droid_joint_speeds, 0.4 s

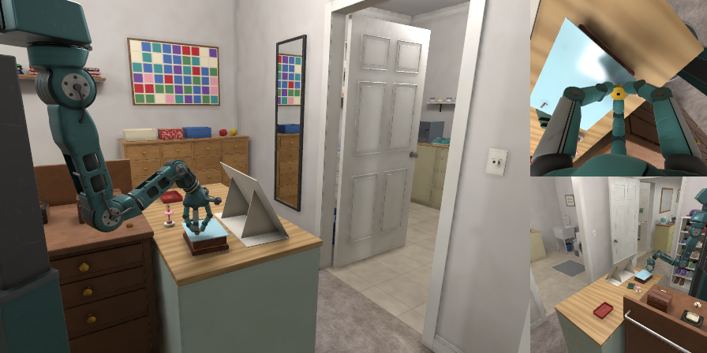R joints 12 3 113 -11 -78 -165, 438 -94 95, 0 0 -100, -88 47 0, 19, tips 0 -17 152, 15 9 152, -16 9 152. Torso joints 806. Base. Camera -422 -773 545, 88 41 -23, 43 -90 1

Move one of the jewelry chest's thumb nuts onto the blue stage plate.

[0.00, -0.01, -0.05, 0.00, 0.07, 0.01, 0.97, 0.000, 0.000, 0.000, 0.000, 0.000, 0.000, 0.000, 0.000, 0.000, 0.000, 0.000, 0.000, 0.000]
